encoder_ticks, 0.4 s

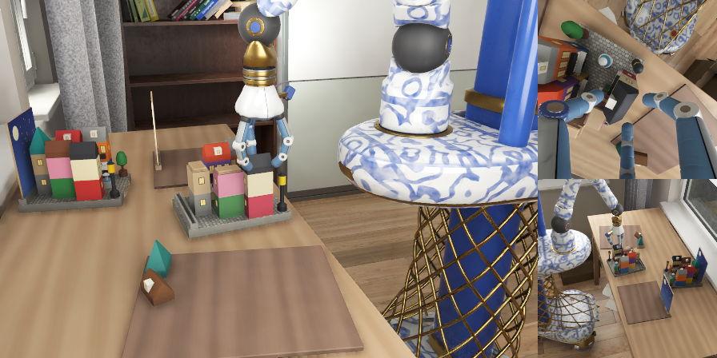R joints -43 25 -47 132 29 34 -120, 394 -4 145, 0 -4 -100, -7 100 -4, 57, tips 0 -45 147, 28 16 147, -28 16 147. Torso joints 530. Base. Camera 617 835 447, -26 -89 -37, -96 28 -1
1564,2337,1515,3546,2381,2431,680,57,0,-45,147,28,16,147,-28,16,147,530,0,0,2048

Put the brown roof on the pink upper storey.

1484,2392,1455,3419,2402,2560,893,57,0,-45,147,28,16,147,-28,16,146,530,0,0,2048
